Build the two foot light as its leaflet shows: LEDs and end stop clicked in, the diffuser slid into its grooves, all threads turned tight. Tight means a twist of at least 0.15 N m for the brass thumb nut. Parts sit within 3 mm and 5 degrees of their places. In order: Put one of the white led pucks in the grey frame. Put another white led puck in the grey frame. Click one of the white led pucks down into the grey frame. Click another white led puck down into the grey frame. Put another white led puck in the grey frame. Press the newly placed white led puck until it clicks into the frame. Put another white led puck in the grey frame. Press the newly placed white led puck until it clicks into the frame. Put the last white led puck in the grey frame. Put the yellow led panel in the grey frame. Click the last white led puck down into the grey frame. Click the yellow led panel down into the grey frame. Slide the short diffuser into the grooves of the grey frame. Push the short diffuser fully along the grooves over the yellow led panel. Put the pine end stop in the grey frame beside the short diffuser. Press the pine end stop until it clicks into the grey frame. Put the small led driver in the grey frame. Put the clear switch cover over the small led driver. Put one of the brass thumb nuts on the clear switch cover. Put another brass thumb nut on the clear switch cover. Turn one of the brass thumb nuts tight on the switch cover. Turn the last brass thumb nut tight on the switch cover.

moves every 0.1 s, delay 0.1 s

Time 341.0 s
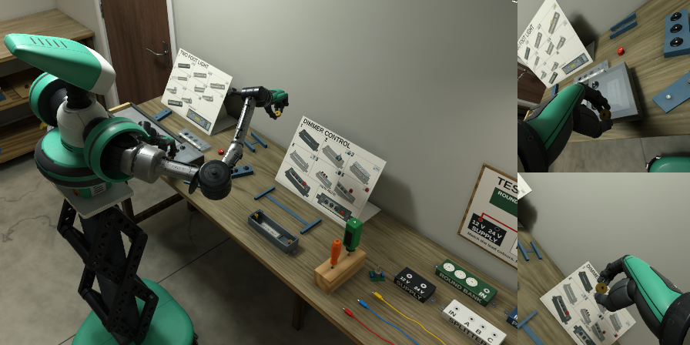C538 R524733634527594521541469585018t515529624i523562625m507563625r490543556l478542551e477725528 L411818674499600500444500417017t516469624i524438625m506436625r490460563l479461556e312778661

L500499501500547499500r500500497l500500498
L500499501500548500500
L500499501500548500500t499486496r500499497l500500498
L500499501499547500500
L501499502499547500500
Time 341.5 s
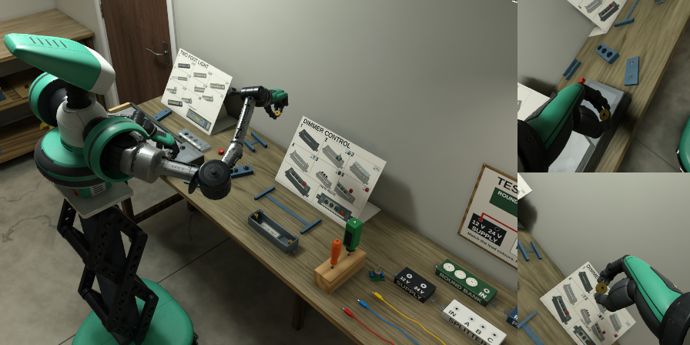C538 R524733634527594521541469585018t515529624i523562625m507563625r490543556l478542551e477725528 L410818674499600501400499490017t516469624i524438625m505436625r491460559l479460553e303760679

L501499502499547500500m501506498r499499499l500499499
L501499501499547499500
L502499501499547499500
L502499501500548500500t499486496m500505498r500499499l500499499
L502499500500548500500
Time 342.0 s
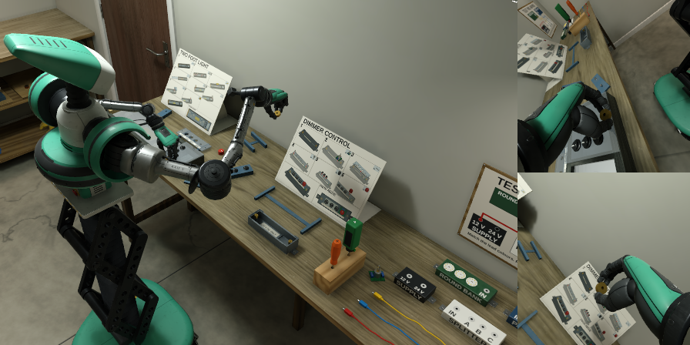C538 R524733634527594521541469585018t515529624i523562625m507563625r490543556l478542551e477725528 L410818675500600500427499568017t516469624i524438625m507436625r490458557l479459552e313756686

L502499500500548500500
L502499500500547500500
L502499499500547501500
L502499499500548501500
L502499499500548501500
